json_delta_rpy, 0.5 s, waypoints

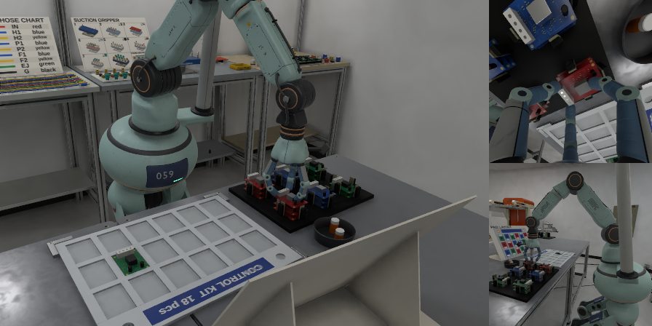R 445 147 55, 0 1 -100, 55 -84 -1, 48, tips 0 -26 147, 34 20 147, -26 15 147. Base. Camera 1119 -484 528, -74 54 -40, 57 82 5

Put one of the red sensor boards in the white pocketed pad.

{"arm": {"position": {"x": -0.3, "y": -0.2, "z": 17.2}, "grip": 0.23, "thumb": {"thumb_x": 0.0, "thumb_y": 2.0, "thumb_z": -0.7}, "index": {"index_x": -2.5, "index_y": -1.5, "index_z": -0.3}, "middle": {"middle_x": 2.4, "middle_y": -1.6, "middle_z": -0.1}}, "base": {"forward": 0.0, "left": 0.2, "turn_left": 0.0}}
